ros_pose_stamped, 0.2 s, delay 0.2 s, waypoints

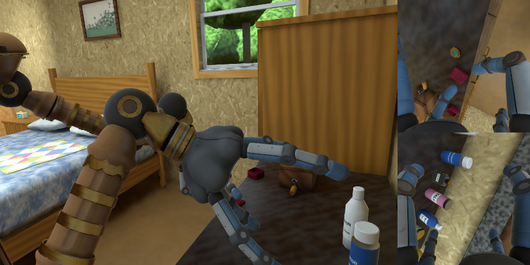R 660 -492 238, 77 -33 -54, 22 -67 71, 195, tips 0 -110 179, 109 0 179, 0 109 179, -109 0 179. L 667 -117 77, 34 -17 -92, -93 -21 -31, 49, tips 0 35 165, 146 0 158, 0 -33 164, -141 0 162. Camera 425 -836 473, 26 93 -27, 96 -29 -7
right_pose: {position: {x: 0.6597, y: -0.4916, z: 0.2382}, orientation: {x: 0.837, y: 0.264, z: 0.363, w: 0.312}}
right_gripper: {position: 0.1954}
right_thumb: {thumb_x: 0.0000, thumb_y: -0.1096, thumb_z: 0.1789}
right_index: {index_x: 0.1095, index_y: 0.0000, index_z: 0.1790}
right_middle: {middle_x: 0.0000, middle_y: 0.1095, middle_z: 0.1790}
right_ring: {ring_x: -0.1095, ring_y: 0.0000, ring_z: 0.1790}
left_pose: {position: {x: 0.6671, y: -0.1173, z: 0.0773}, orientation: {x: -0.752, y: 0.629, z: -0.191, w: 0.045}}
left_gripper: {position: 0.0486}
left_thumb: {thumb_x: 0.0000, thumb_y: 0.0348, thumb_z: 0.1653}
left_index: {index_x: 0.1457, index_y: 0.0000, index_z: 0.1579}
left_middle: {middle_x: 0.0000, middle_y: -0.0334, middle_z: 0.1639}
left_ring: {ring_x: -0.1406, ring_y: 0.0000, ring_z: 0.1622}

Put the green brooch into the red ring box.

right_pose: {position: {x: 0.6606, y: -0.4910, z: 0.2376}, orientation: {x: 0.838, y: 0.266, z: 0.361, w: 0.310}}
right_index: {index_x: 0.1094, index_y: 0.0000, index_z: 0.1790}
right_middle: {middle_x: 0.0000, middle_y: 0.1094, middle_z: 0.1790}
right_ring: {ring_x: -0.1094, ring_y: 0.0000, ring_z: 0.1790}
left_pose: {position: {x: 0.6763, y: -0.1317, z: 0.0680}, orientation: {x: -0.741, y: 0.658, z: -0.127, w: 0.034}}
left_gripper: {position: 0.0433}
left_thumb: {thumb_x: 0.0000, thumb_y: 0.0318, thumb_z: 0.1623}
left_index: {index_x: 0.1456, index_y: 0.0000, index_z: 0.1574}
left_middle: {middle_x: 0.0000, middle_y: -0.0314, middle_z: 0.1627}
left_ring: {ring_x: -0.1456, ring_y: 0.0000, ring_z: 0.1584}
